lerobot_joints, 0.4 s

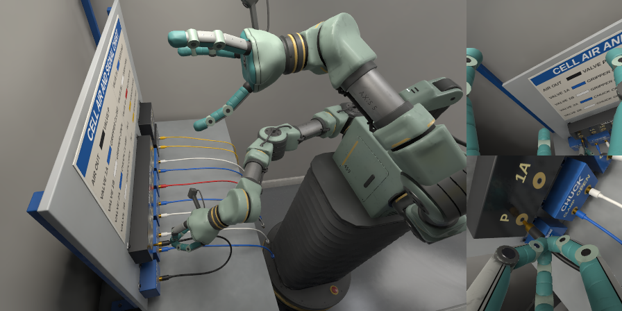R joints 92 -12 -80 50 70 -95 -84, 725 102 1072, 73 -7 -68, -68 5 -73, 0, tips 0 -2 146, 6 7 147, -7 4 148. L joints 139 10 -95 66 -138 82 -51, 655 43 1535, 98 0 -17, 0 -100 0, 142, tips 0 82 147, 71 -41 147, -71 -41 147. Torso joints 359. Base. Camera 675 392 1732, -20 -64 -74, -97 21 8
{"right_j1.pos": 91.5, "right_j2.pos": -12.0, "right_j3.pos": -79.6, "right_j4.pos": 50.0, "right_j5.pos": 70.1, "right_j6.pos": -95.3, "right_j7.pos": -84.0, "right_grip.pos": 0, "right_thumb_x.pos": 0.0, "right_thumb_y.pos": -1.6, "right_thumb_z.pos": 146.4, "right_index_x.pos": 5.9, "right_index_y.pos": 6.5, "right_index_z.pos": 147.3, "right_middle_x.pos": -6.5, "right_middle_y.pos": 4.0, "right_middle_z.pos": 148.0, "left_j1.pos": 139.2, "left_j2.pos": 10.5, "left_j3.pos": -95.3, "left_j4.pos": 66.3, "left_j5.pos": -138.4, "left_j6.pos": 81.6, "left_j7.pos": -51.4, "left_grip.pos": 100, "left_thumb_x.pos": 0.0, "left_thumb_y.pos": 82.0, "left_thumb_z.pos": 146.6, "left_index_x.pos": 71.1, "left_index_y.pos": -41.0, "left_index_z.pos": 146.5, "left_middle_x.pos": -71.1, "left_middle_y.pos": -41.0, "left_middle_z.pos": 146.5, "t1.pos": 358.5, "forward.pos": 0.0, "left.pos": 0.0, "turn_left.pos": 0.0}

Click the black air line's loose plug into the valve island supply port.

{"right_j1.pos": 91.6, "right_j2.pos": -12.4, "right_j3.pos": -79.6, "right_j4.pos": 48.7, "right_j5.pos": 69.9, "right_j6.pos": -94.4, "right_j7.pos": -85.0, "right_grip.pos": 44, "right_thumb_x.pos": 0.0, "right_thumb_y.pos": 34.6, "right_thumb_z.pos": 113.4, "right_index_x.pos": -35.0, "right_index_y.pos": -20.5, "right_index_z.pos": 97.4, "right_middle_x.pos": 37.5, "right_middle_y.pos": -21.8, "right_middle_z.pos": 94.5, "left_j1.pos": 139.2, "left_j2.pos": 10.5, "left_j3.pos": -95.3, "left_j4.pos": 66.3, "left_j5.pos": -138.4, "left_j6.pos": 81.6, "left_j7.pos": -51.4, "left_grip.pos": 100, "left_thumb_x.pos": 0.0, "left_thumb_y.pos": 82.0, "left_thumb_z.pos": 146.6, "left_index_x.pos": 71.1, "left_index_y.pos": -41.0, "left_index_z.pos": 146.5, "left_middle_x.pos": -71.1, "left_middle_y.pos": -41.0, "left_middle_z.pos": 146.5, "t1.pos": 358.5, "forward.pos": -0.1, "left.pos": 0.0, "turn_left.pos": 0.0}
